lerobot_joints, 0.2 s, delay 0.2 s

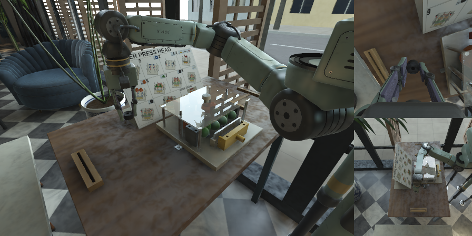R joints 26 104 -77 106 -74 98 -80, 639 223 137, 1 0 -100, -32 -95 -1, 29. Torso joints 611. Base. Camera 171 417 422, 64 -55 -54, -66 -75 -1
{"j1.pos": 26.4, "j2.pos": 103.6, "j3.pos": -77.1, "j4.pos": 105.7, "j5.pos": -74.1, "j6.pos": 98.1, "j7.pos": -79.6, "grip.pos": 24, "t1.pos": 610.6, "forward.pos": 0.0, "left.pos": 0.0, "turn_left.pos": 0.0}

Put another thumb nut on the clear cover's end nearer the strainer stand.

{"j1.pos": 37.1, "j2.pos": 104.1, "j3.pos": -71.1, "j4.pos": 116.4, "j5.pos": -68.6, "j6.pos": 99.9, "j7.pos": -107.0, "grip.pos": 17, "t1.pos": 611.3, "forward.pos": -0.1, "left.pos": -0.1, "turn_left.pos": 0.0}
